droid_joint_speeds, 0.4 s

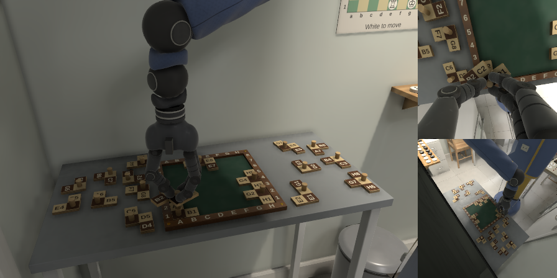R joints 106 17 -112 113 -67 6 -50, 647 37 79, 1 1 -100, -58 -81 -2, 2, tips 0 -13 177, 15 11 178, -15 12 178. Torso joints 627. Camera 96 300 514, 75 -49 -45, -56 -83 -2

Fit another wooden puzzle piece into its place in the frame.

[-0.08, 0.23, -0.01, 0.20, -0.03, -0.15, 0.86, 1.00, 0.000, 0.000, 0.000, 0.000, 0.000, 0.000, 0.000, 0.000, 0.000, 0.002]
